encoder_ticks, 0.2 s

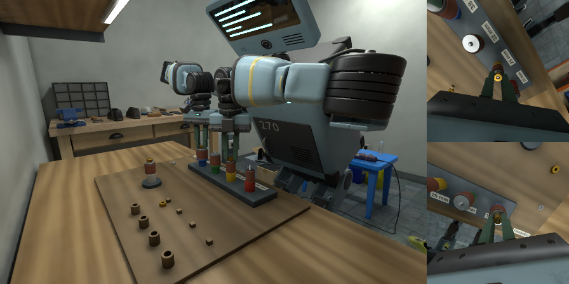R joints 142 32 -102 122 -76 81 49, 401 -102 109, 1 0 -100, 61 -79 1, 16. L joints 127 25 -86 117 98 -93 -47, 401 59 110, 0 0 -100, -64 77 0, 16. Torso joints 350. Base. Camera 780 526 308, -55 -80 -25, -82 57 -3
3661,2414,891,3438,1186,2965,2611,16,3498,2335,1067,3385,3165,990,1509,16,350,0,0,2048

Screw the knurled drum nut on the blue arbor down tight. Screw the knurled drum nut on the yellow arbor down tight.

3683,2406,863,3439,1191,2948,2923,10,3478,2334,1083,3385,3153,974,1188,10,351,0,0,2048
